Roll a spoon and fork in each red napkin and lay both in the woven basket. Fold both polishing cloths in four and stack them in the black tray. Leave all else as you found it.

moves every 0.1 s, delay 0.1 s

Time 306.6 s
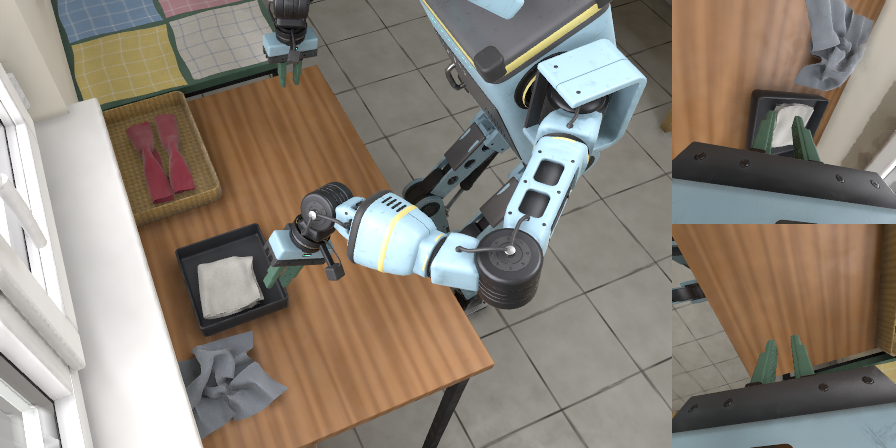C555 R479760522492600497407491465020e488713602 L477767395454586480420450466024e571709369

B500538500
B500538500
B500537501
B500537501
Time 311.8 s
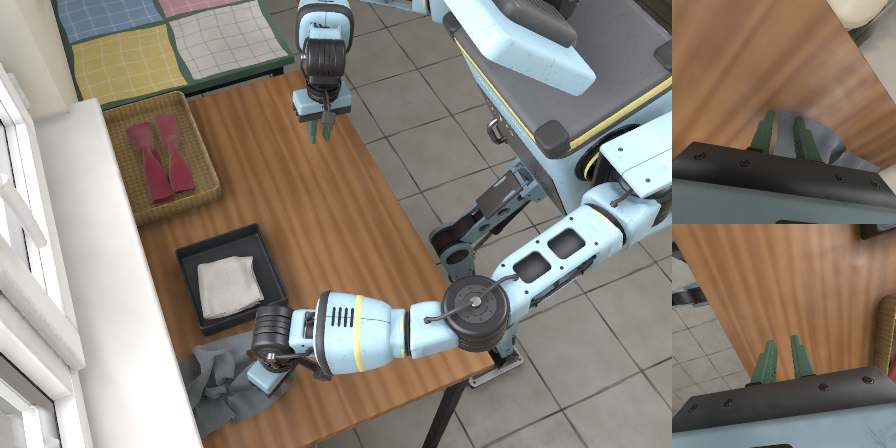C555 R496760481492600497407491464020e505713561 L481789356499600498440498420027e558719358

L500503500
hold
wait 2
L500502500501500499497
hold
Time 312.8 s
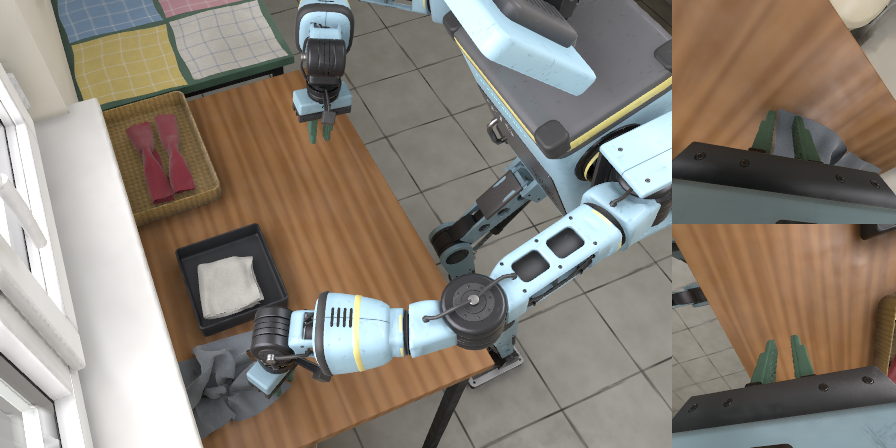C555 R496760481492600497407491464020e505713561 L481789356499600499440498420024e557720359

L500502500500500500495
L500502499
hold
hold
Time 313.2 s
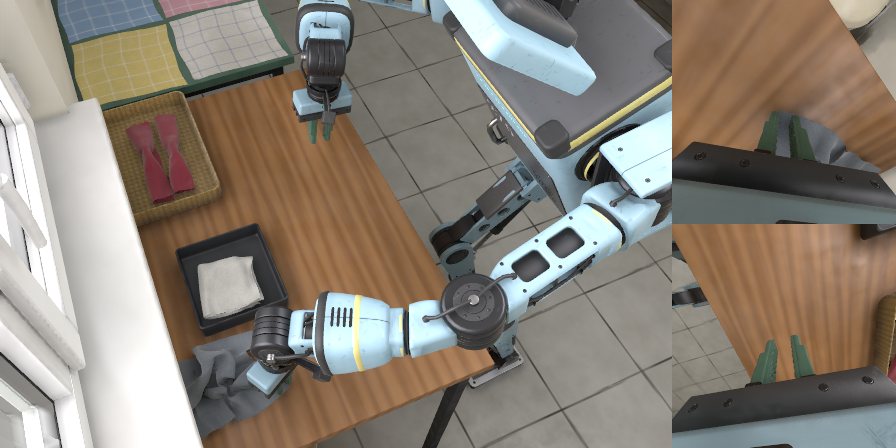C555 R496760481492600497407491464020e505713561 L481789356499600498440498420016e557720359

L500502500501500500497
hold
L500502499
hold
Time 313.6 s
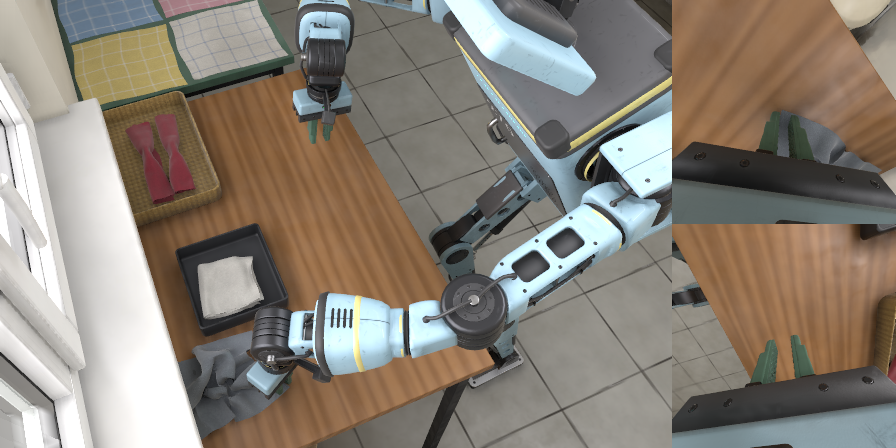C555 R496760481492600497407491464020e505713561 L481789356499600499440499420014e557720359

hold
L500500499500499499500
L500497499501498499508
L499496499501498499500
L499497498501498499511
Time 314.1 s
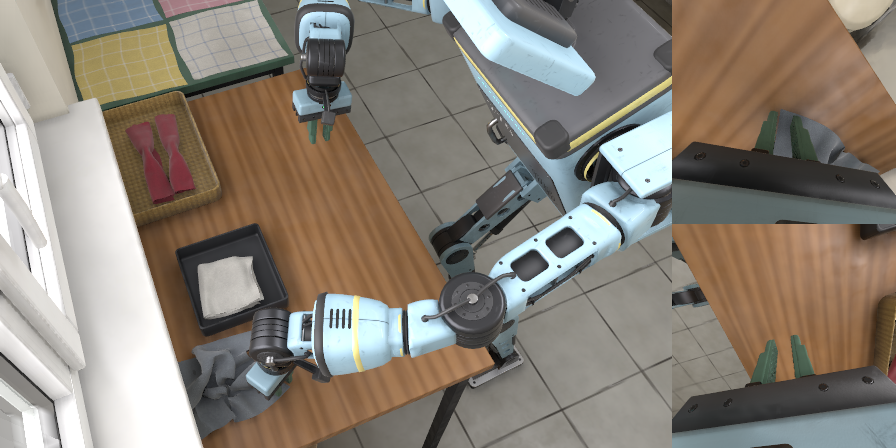C555 R496760481492600497407491464020e505713561 L481789355500600500441500419022e557719359

L498499498
L498500498
L499502499
L500504499
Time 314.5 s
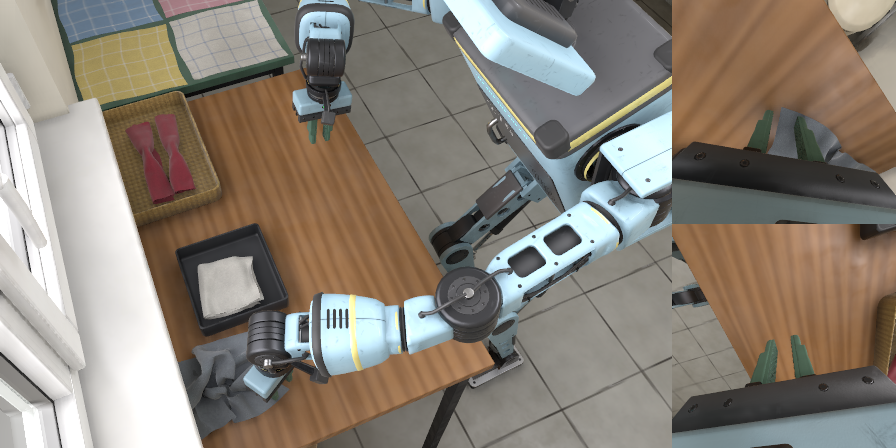C555 R496760481492600497407491464020e505713561 L480788355501600501443501418031e556719361

L500506500
L500505500
L500504500
hold
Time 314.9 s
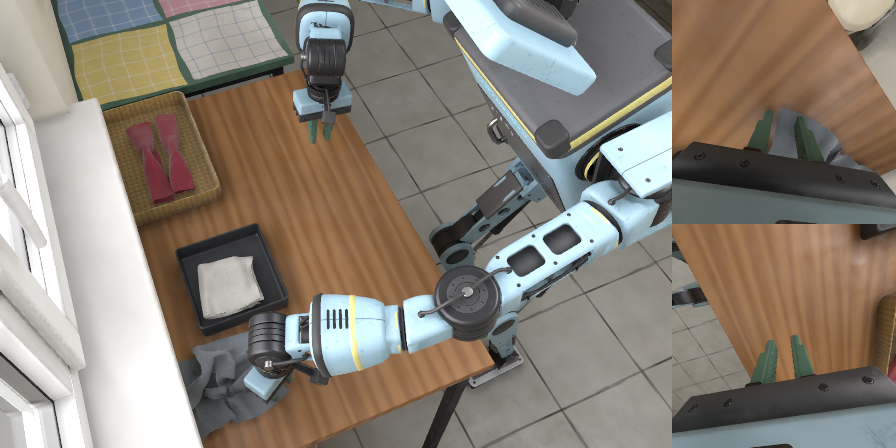C555 R496760481492600497407491464020e504713561 L480789354500600500443501418031e555720362

hold
L501504500500500500500
L501504500499500500497
hold
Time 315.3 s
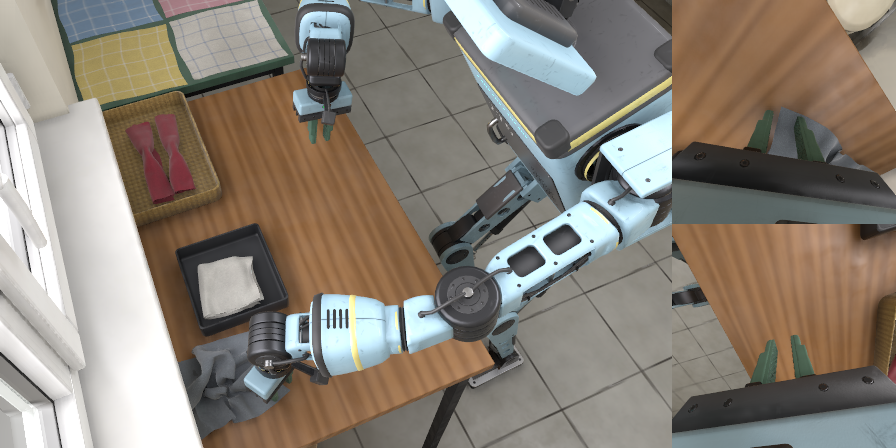C555 R496760481492600497407491464020e505713561 L480789354500600500443500418031e555720362

L500504500500500500494
hold
L501504501500500500497
hold
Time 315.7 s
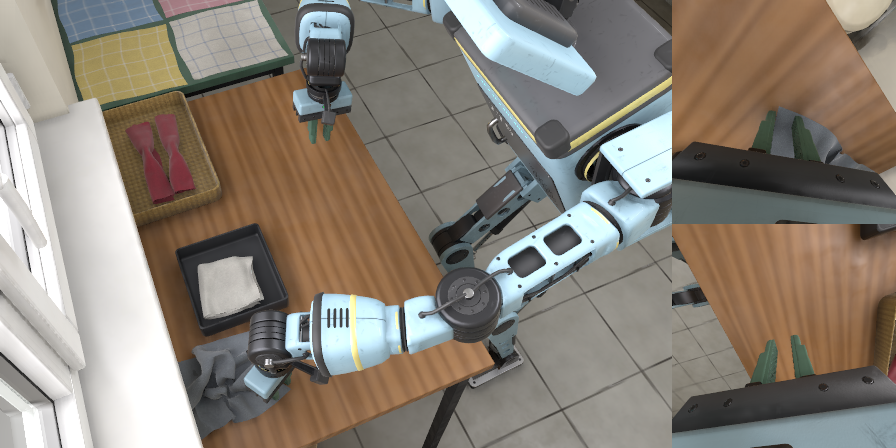C555 R496760481492600497407491464020e505713561 L480789354500600499443499418021e556720362

L501504500501500500497
hold
hold
L501504500500500499497
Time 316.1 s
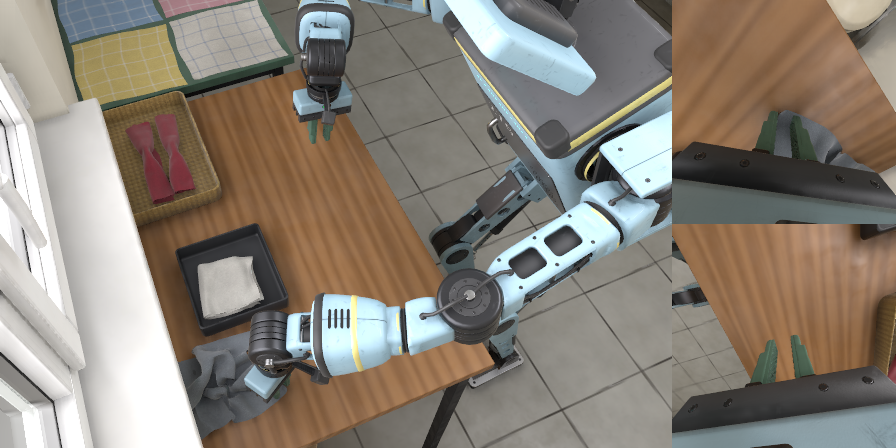C555 R496760481492600497407491464020e505713561 L480789354499600499443499418019e556720361

hold
hold
L501504500500500500497
hold
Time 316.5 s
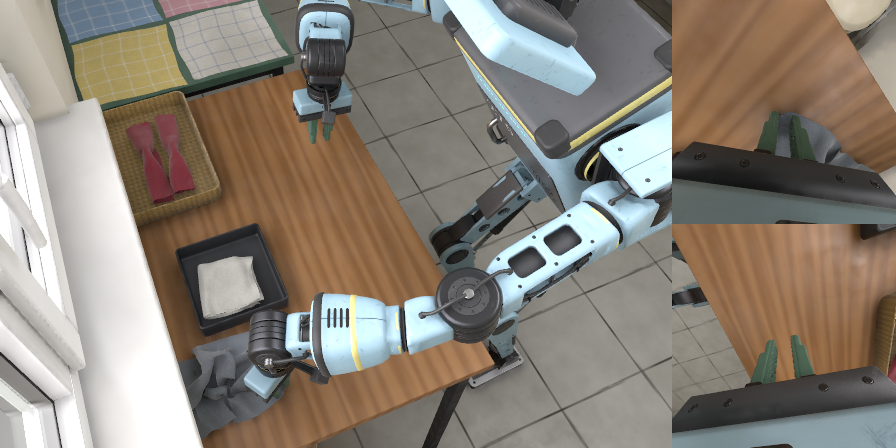C555 R496760481492600497407491464020e505713561 L480789354499600499442499418013e556720361

hold
hold
L501504500501500499496
hold
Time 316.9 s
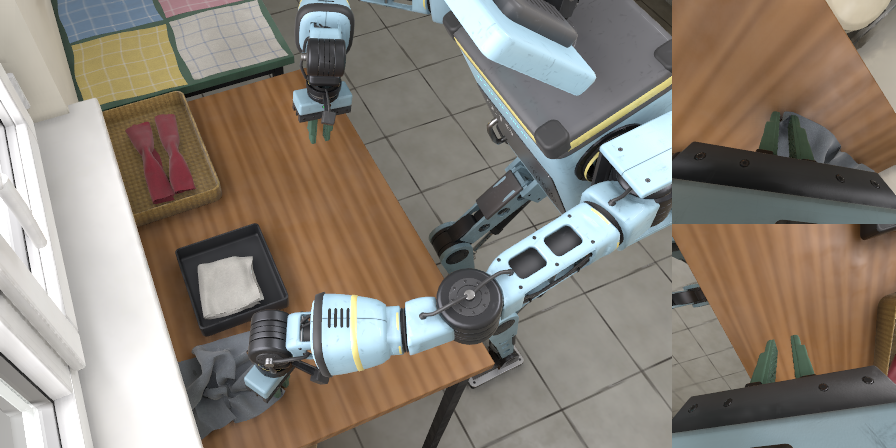C555 R496760481492600497407491464020e505713561 L480789354499600498442498418009e556720361

hold
L501504500500500500500
L501504500500500500497
hold
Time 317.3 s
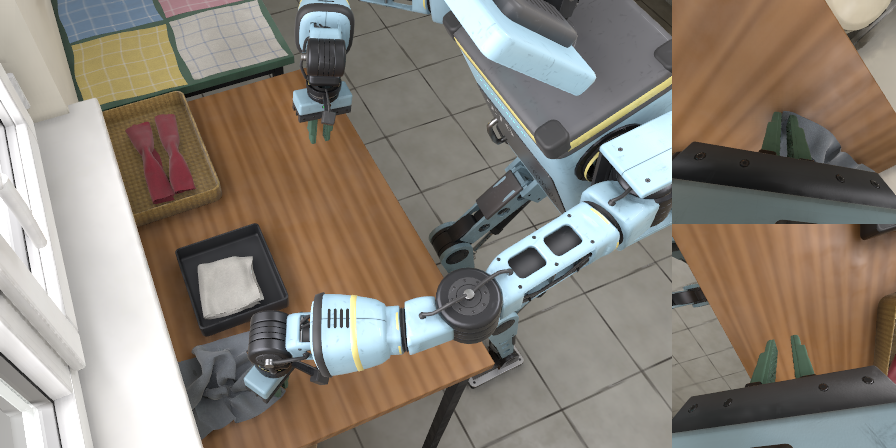C555 R496760481492600497407491464020e505713561 L480789354499600499442499418005e556720361

L501504500500500500503
hold
L500504500500500499495
hold
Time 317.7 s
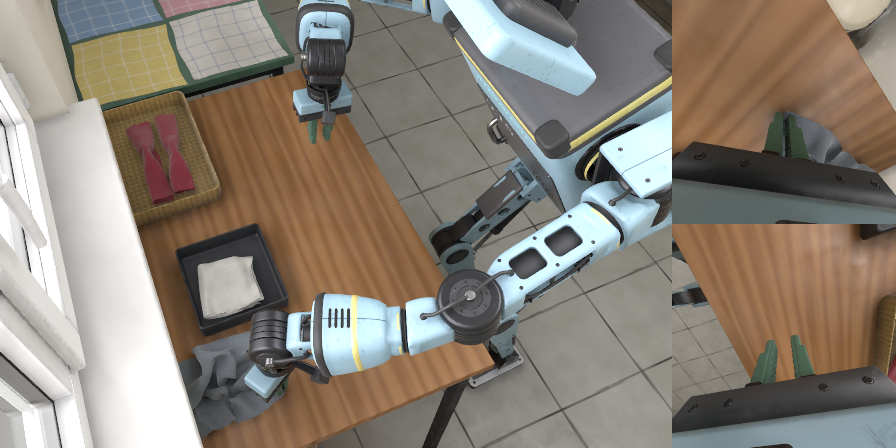C555 R496760481492600497407491464020e505713561 L480789354499600499442498418005e556720361

hold
L501504499
hold
hold
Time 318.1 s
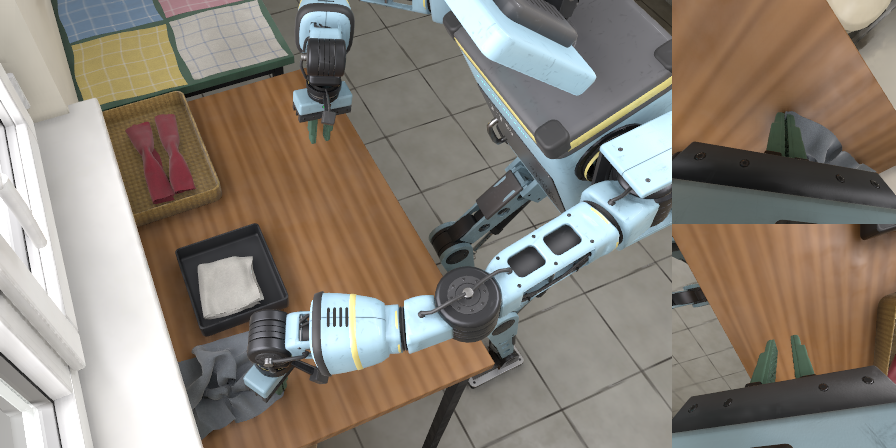C555 R496760481492600497407491464020e505713561 L480789355500600499442499418002e556720362

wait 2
L505498500499502501500e508495485
L510492502498505502500
L517489503498507503500
L523490504498509504500
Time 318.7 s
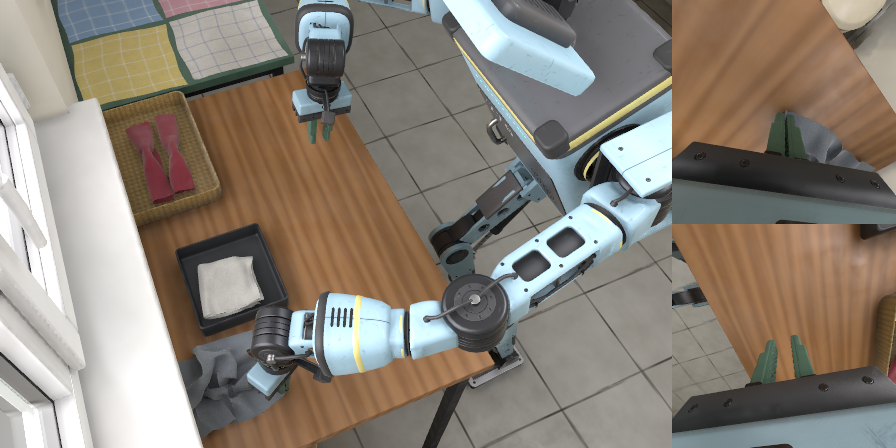C555 R496760481492600497407491464020e504713561 L482788355498600497440496420001e559718356

L528494504498509505500
L531497504498508505500
L533498505498508505500
L533499507498509505500
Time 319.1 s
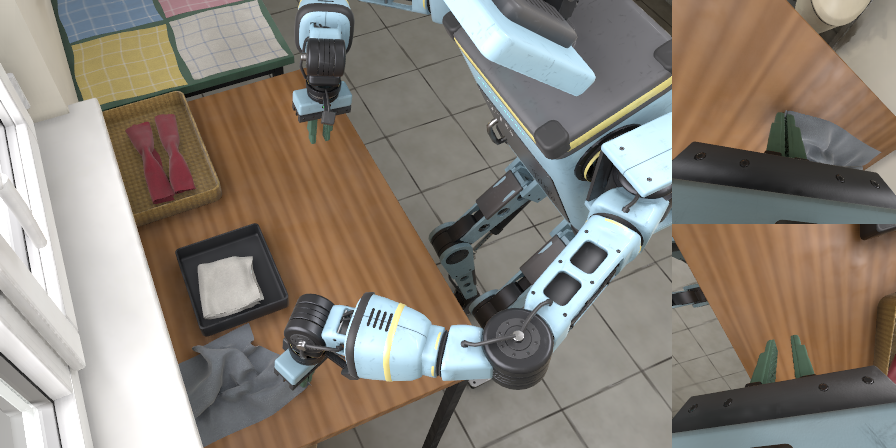C555 R496760481492600497407491464020e505713561 L492785356490599494431488429001e572716341

L531500510499508504500e526496481
L529500511499507502500
L529500512498507501500
L529501512497507501500
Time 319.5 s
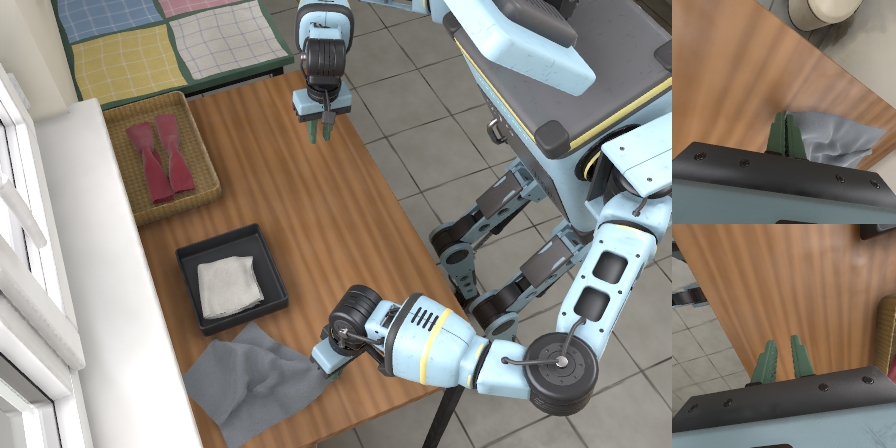C555 R496760481492600497407491464020e505713561 L506784360482598493424482438001e585715332

L529501512497507501500
L530500512498507502500
L530500512498507502500
L528501512498506501500
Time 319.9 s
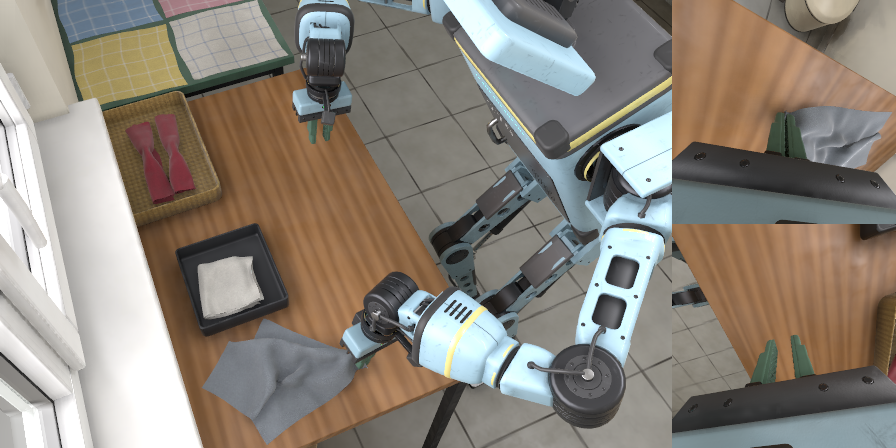C555 R496760481492600497407491464020e505713561 L518784366479597491418477447001e593715328

L524501510498505501500e512497495
L518501507499504501500
L509500504
hold
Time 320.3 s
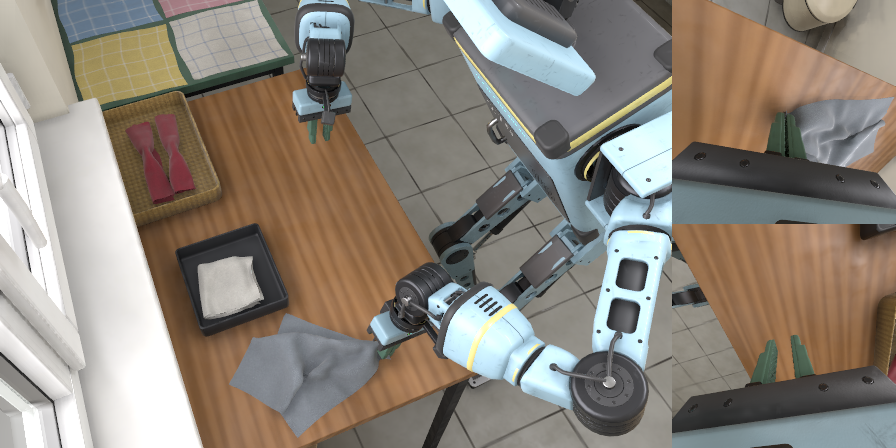C555 R496760481492600497407491464020e505713561 L529784370476596490415474454001e599714325

L500500500
hold
R500500498500500500503
R501500490500497500500 L501500501
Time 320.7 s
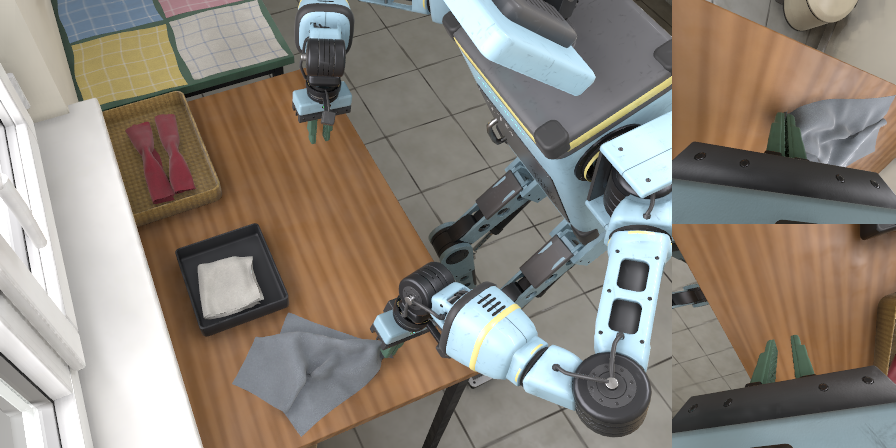C555 R496760481492600497407491464020e505713561 L529784370476597490415474454001e599714325

R501501480500494500500 L503500501
R501502468501492500500 L505501502
R501503459501490499500 L506501503
R501504456501488499500 L507500503
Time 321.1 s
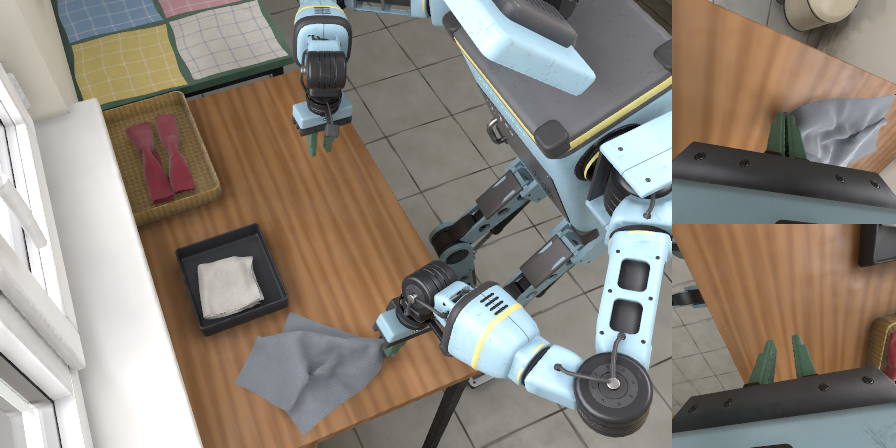C555 R496761471492600497411492456023e501714553 L531784371476597490415474454001e600715325

R502505456501488499504 L507500503
R502506456501488500500 L507500504
R501506456500488500500e493501456 L507500504
R501506457500488500500e496500458 L507500503
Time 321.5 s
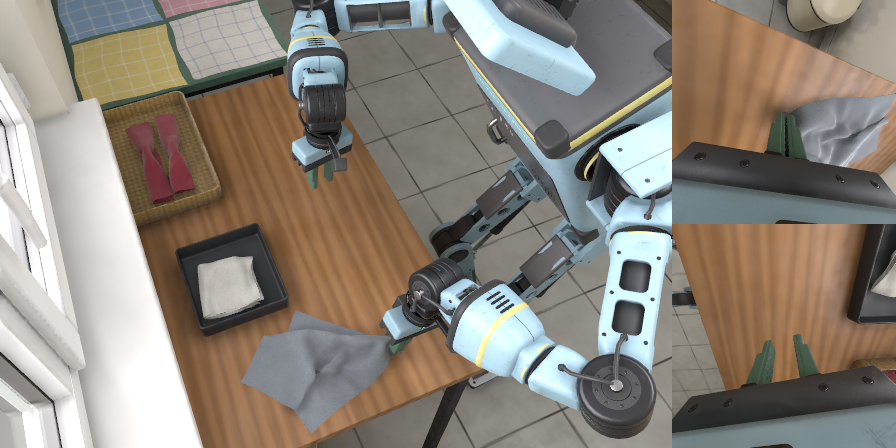C555 R497763452494600498420494440027e495717533 L534784372476597490415474454001e601715325

R501507457500488500503e498501457 L507500504
R501508457500488499500e501502458 L507500504
R501509457501488499500e503502457 L508500504
R501509457501488499500e505500459 L508499504
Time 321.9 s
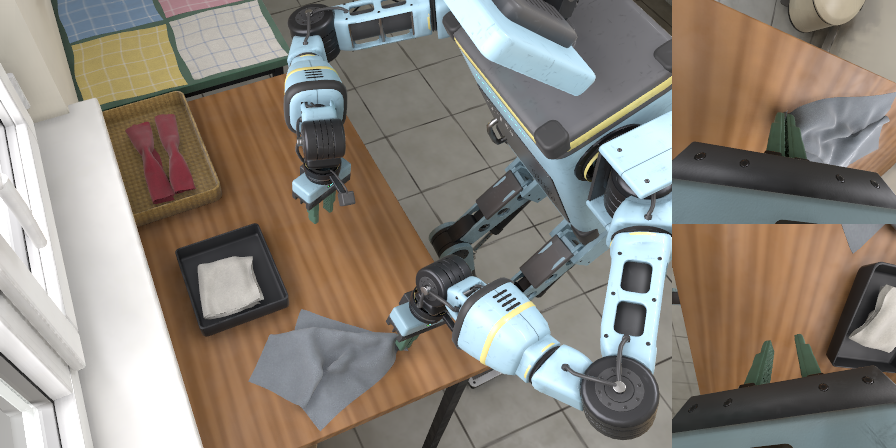C555 R498766433496600498432496427030e494717514 L537784374476597490415474454001e602715324

R501511458500487499500e508503458 L508500504
R501511458500486499500e511503459 L507500504
R501514458500486499500e513502458 L508501504
R501516457500487499500 L509500504
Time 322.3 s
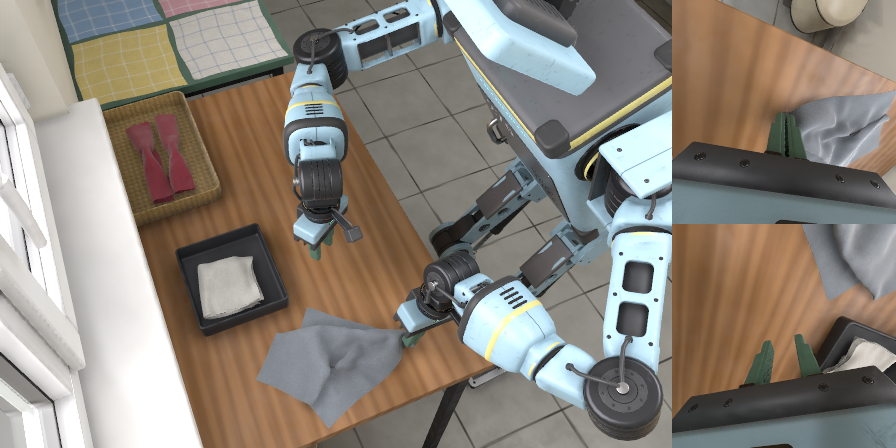C555 R499771415498600499448498415030e498718496 L540784376476597490415474454001e604715324

R500515459500487499500 L509500504
R500513466500489499500 L507500503
R500510476500492499500 L505500502
R500506488 L502500502
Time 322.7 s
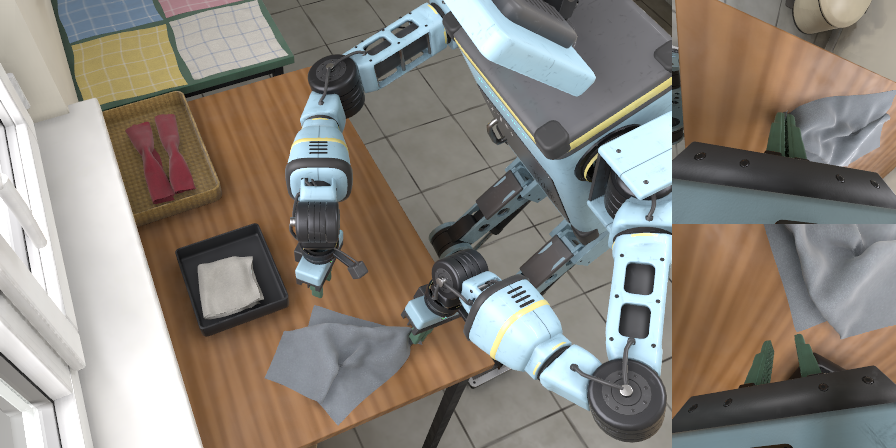C555 R499777399500600500463500407030e506719478 L543784377476597490415474454001e605716324

L501500501
hold
R500500500
R499502498
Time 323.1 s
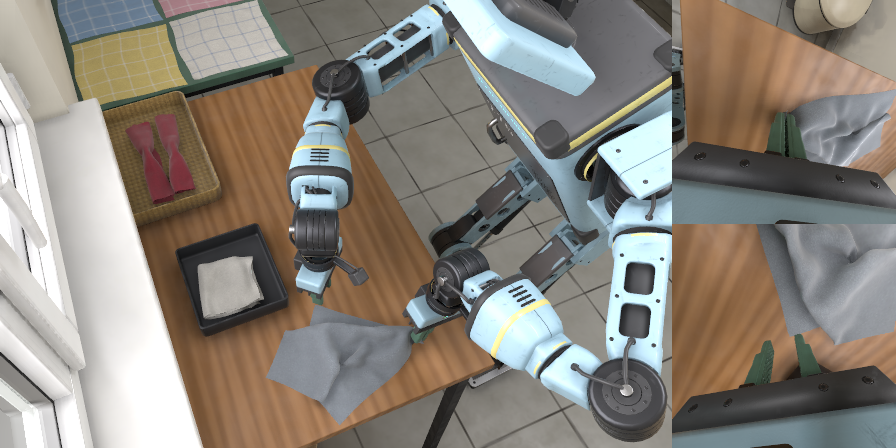C555 R499778397500600500465500406030e508719475 L544784378476597490415474454001e605716324

R496513492499499501500
R494525486498498501500
R495527489
R498522495
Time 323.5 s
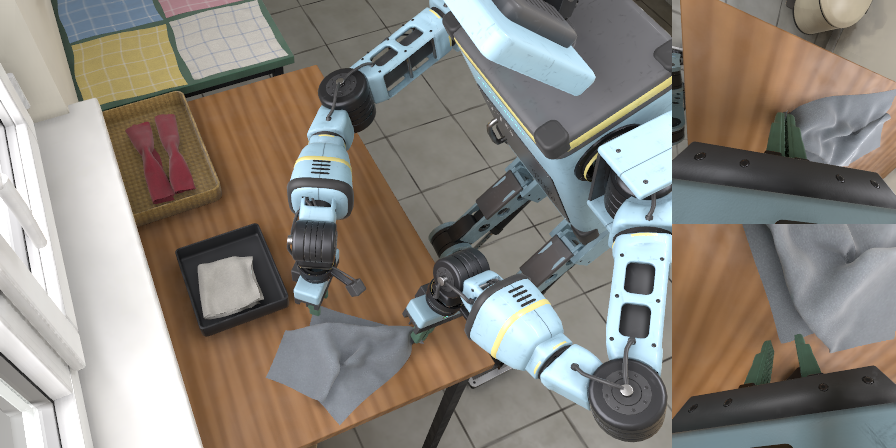C555 R497785393500600499467499406030e511722471 L544784377476597490415474454001e605716324

R499513499
R500507500
hold
hold
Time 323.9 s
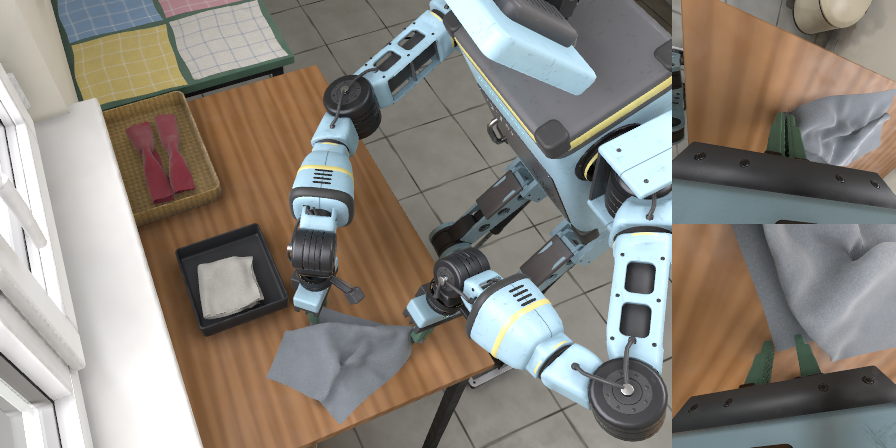C555 R497788393499600498467498406030e513724469 L544784378476597490415474454001e605716324

R500505500
R500505500500500500495
hold
R500505500500500499494
hold
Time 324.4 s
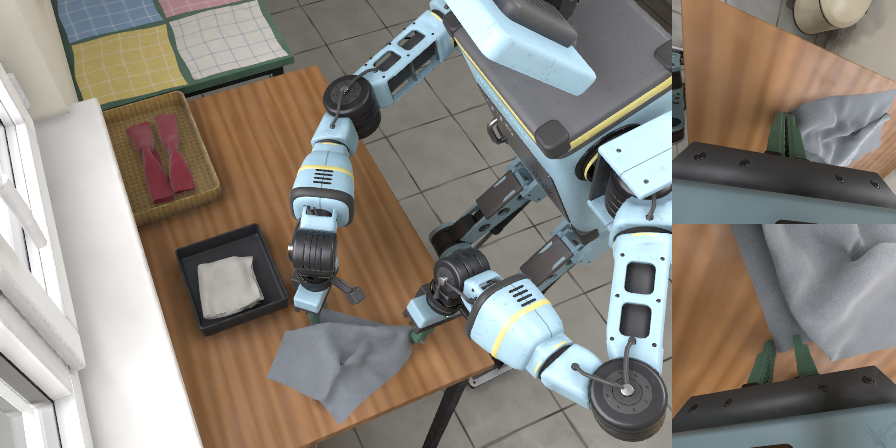C555 R497788392499600497467497406020e513724470 L544784378476597490415474454001e605716324

R500505501500500500497
hold
R500505501501500500497
hold
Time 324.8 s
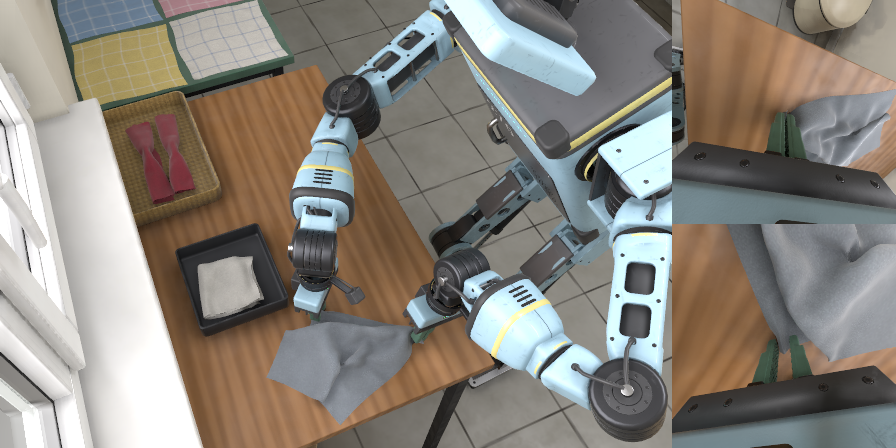C555 R497788392499600497468496405014e513724470 L544784378476597490415474454001e605716324

hold
R500505501
hold
hold
R500505501500501499496
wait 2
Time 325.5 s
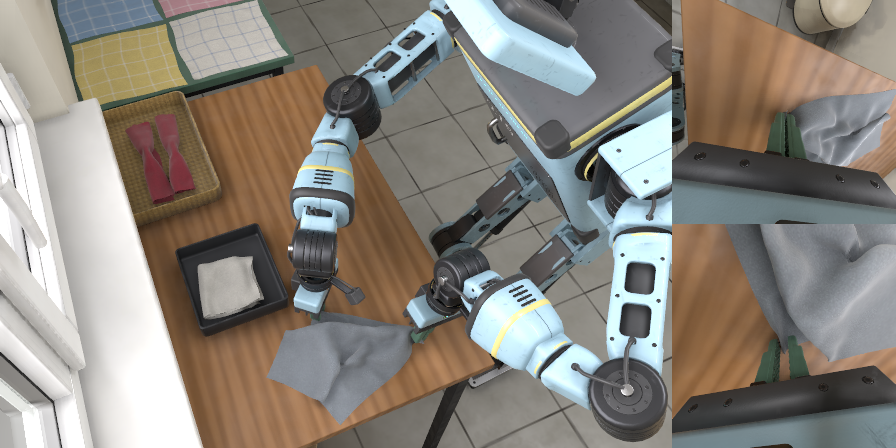C555 R497788392499600497467496406010e513724469 L544784378476597490415474454001e605716324

hold
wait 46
R500505502501500500497
R500505502501500500497
hold
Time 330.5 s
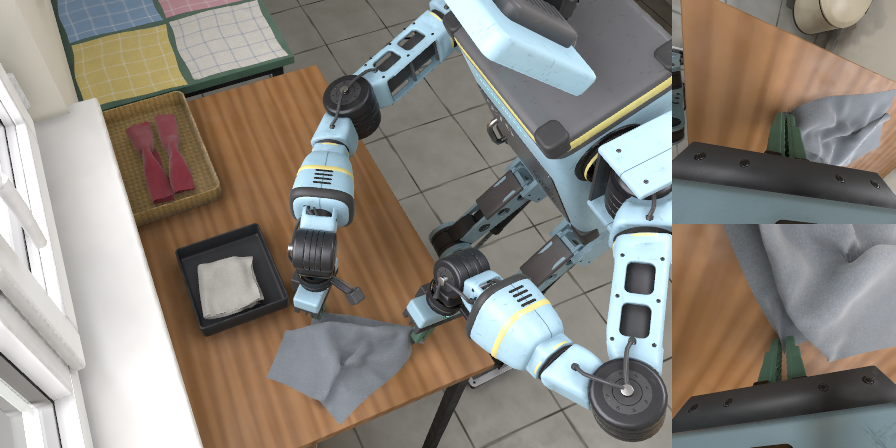C555 R497788392499600496467496406005e513724470 L544784378476597490415474454001e605716324

hold
R500505502501500499495
hold
hold
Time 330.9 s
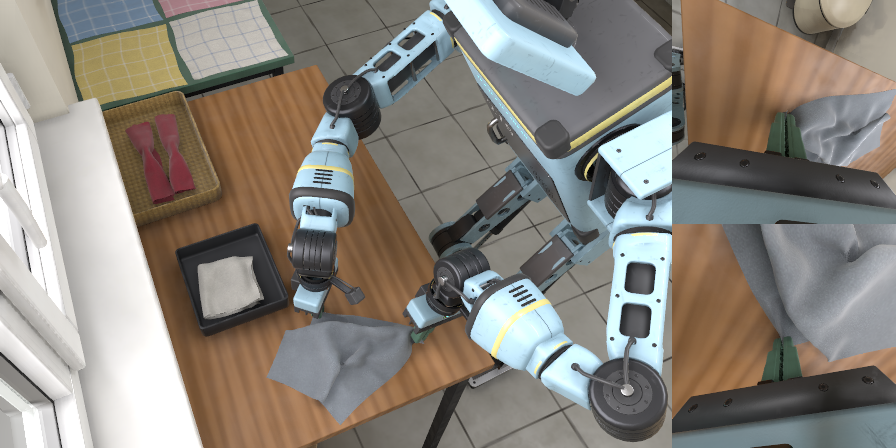C555 R497788392499600497468497405002e513724470 L544784378476597490415474454001e605716324

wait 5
R501498504501502501500 L499495499500499499500
R502489508500505501500 L499489499500498499500
R502476511499507502500e484488518 L498481499501497500500
R502468513499508503500 L497477498501496500500
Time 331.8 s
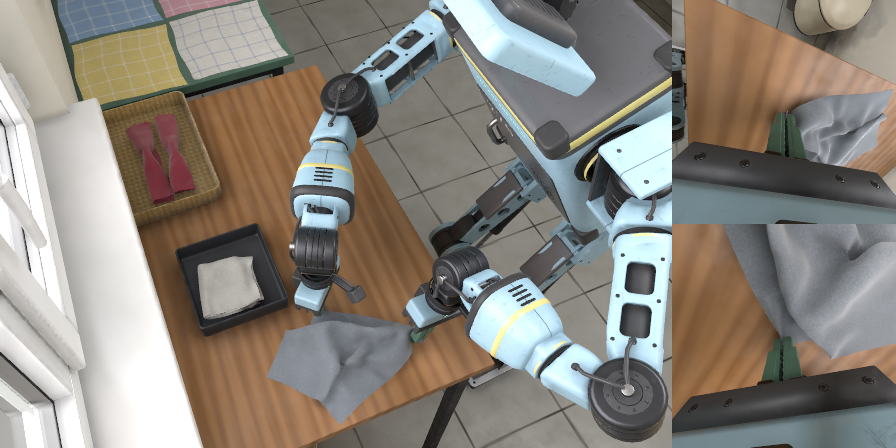C555 R497786393498600497464496407002e511724472 L544782377477597490415475453001e605715324

R502466514500508503500 L495475497501495500500
R501467514500509503500 L494475497501495500500
R499466513499509503500 L493473497501496500500
R497466512498509503500 L493472497501497500500
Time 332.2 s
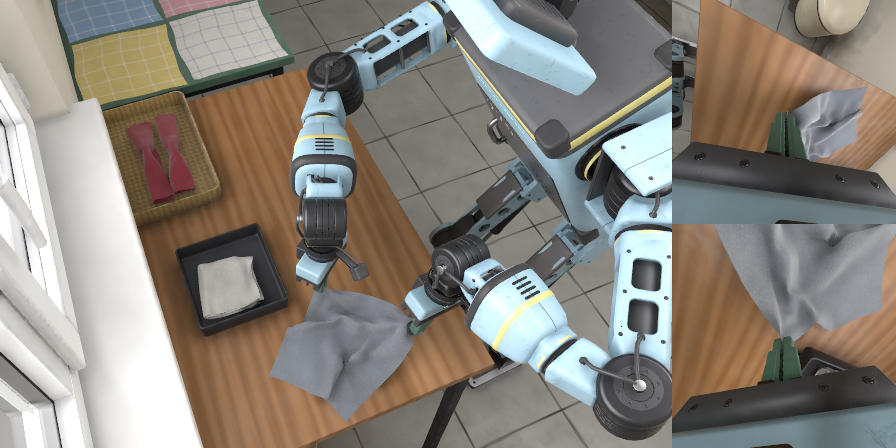C555 R498772399492600496453493412002e505717480 L542771376477597490419475447001e605710323

R496466512497509504500 L491469498499499502500e495482500
R495464511497510504500 L488467498498500503500e494482500
R495464512496510504500e491480515 L486465499498501504500
R495463511496509505500 L484464499498501504500
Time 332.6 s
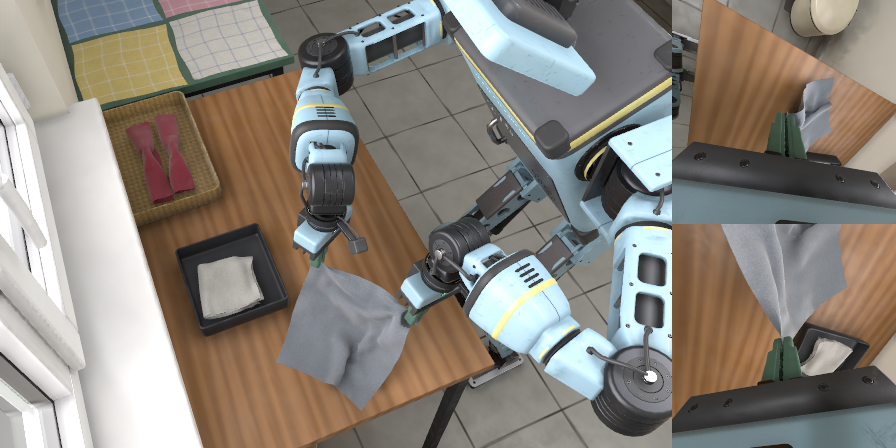C555 R496758404486599493442486420002e500711486 L538758375475596489421473445001e603704323

R494465512496509505500 L482464500498501504500
R494467513496510505500 L480467500498501503500
R493470514496510505500 L479470501498501504500
R493474514497510505500 L479473502498502504500
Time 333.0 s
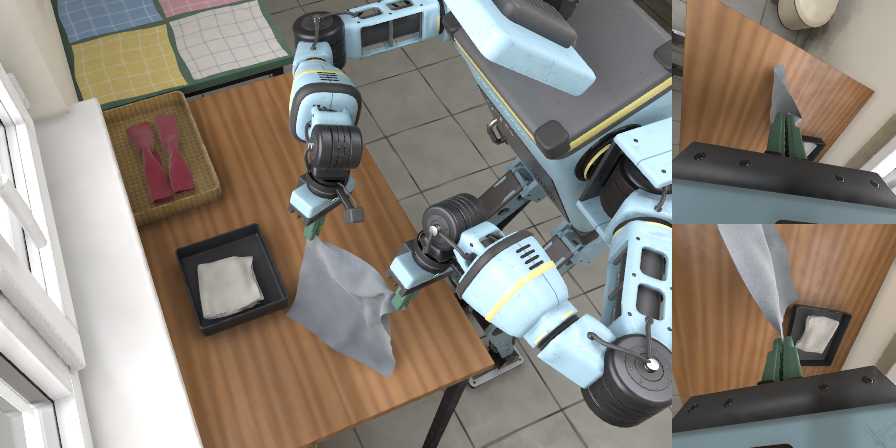C555 R494742410477597489433476430002e497703492 L530743375470594487422467447001e599698325

R492478516496509504500 L478477503498503503500
R490480518495509504500 L477480504497504503500
R487483519495509503500 L475483507497504503500e481489510
R486484520495508503500 L472483509496504503500e478486512
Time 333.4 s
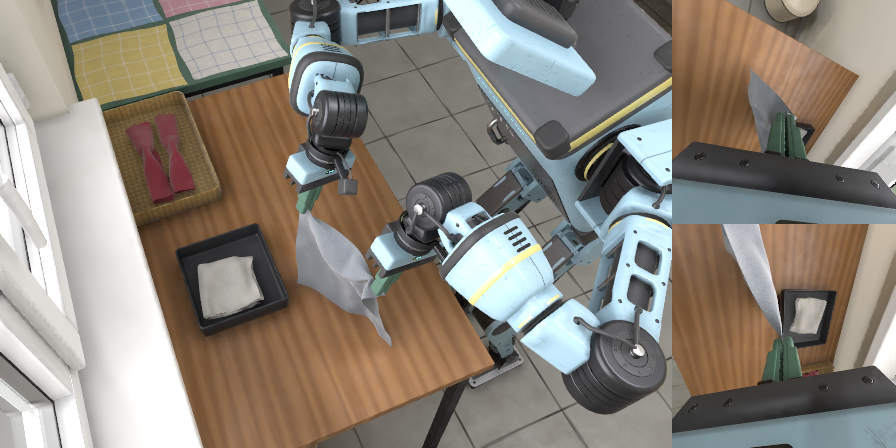C555 R490732416469594486426467442002e495699499 L521733376465592485421462451001e592694328

R484485521495508504500 L470485512496505502500
R482486523495509504500 L468486515497505502500
R480488524495509503500 L467488517497505503500
R480491524495508503500e498497528 L466490517497505503500
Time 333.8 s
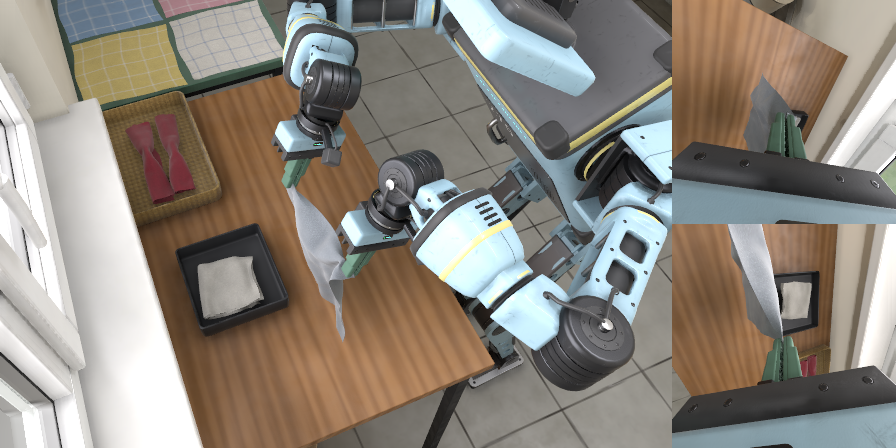C555 R484725425463591483421459454002e494697509 L508726381461591483419458459001e581689334

R483494521496507503500 L471493515497504502500
R487496516497505502500 L478496511498503502500
R493498508 L488499506
hold
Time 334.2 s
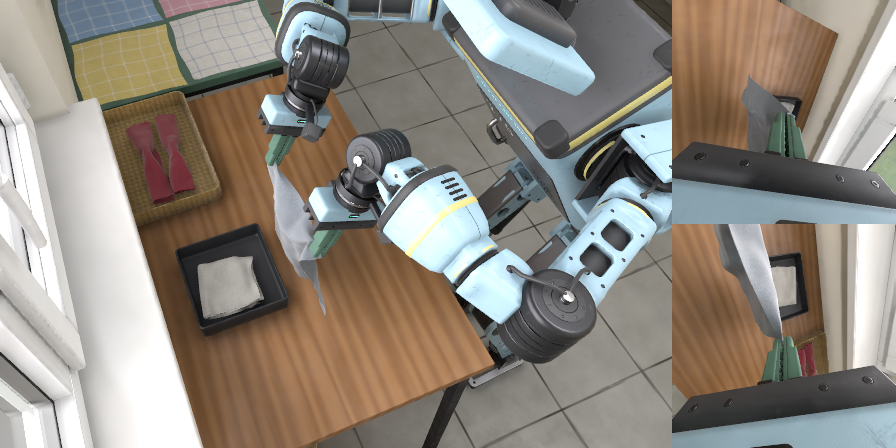C555 R476722434457589482419454465002e493697519 L496723388457589482418454465001e572687341

L500500500
R500500500
hold
hold
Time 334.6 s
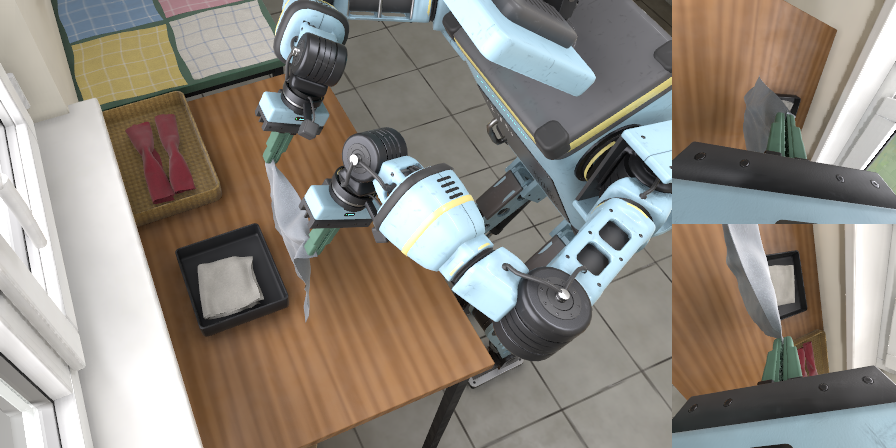C555 R476722435457589482418453466002e493697519 L495723388457588482419453466001e571687342

hold
hold
hold
hold
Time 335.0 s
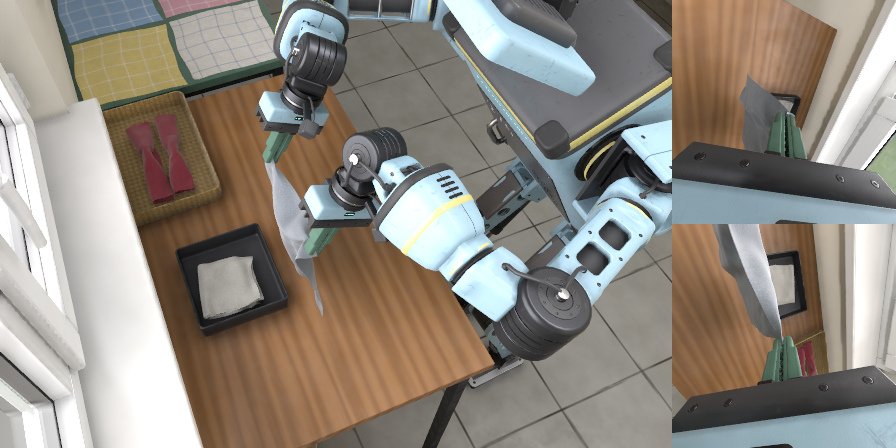C555 R476722435457589482418453466001e493697520 L495723388457588482419453466001e571687342

hold
hold
hold
hold
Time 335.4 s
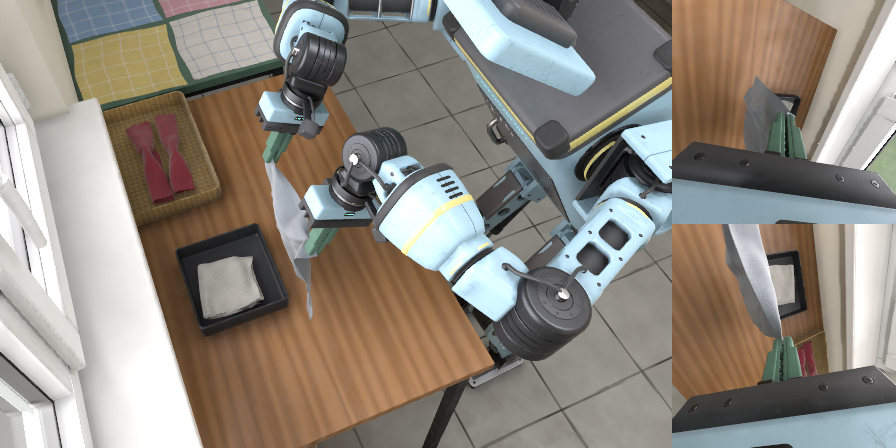C555 R476722435457589482418453466001e493697520 L495723388457588482419453466001e571687342

hold
hold
hold
hold
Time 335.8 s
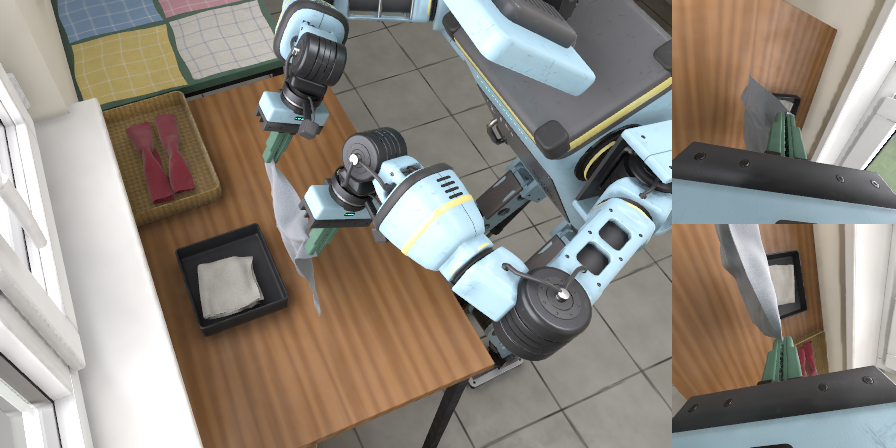C555 R476722435457589482418453466001e493697520 L495723388457588482419453466001e571687342

hold
hold
hold
hold
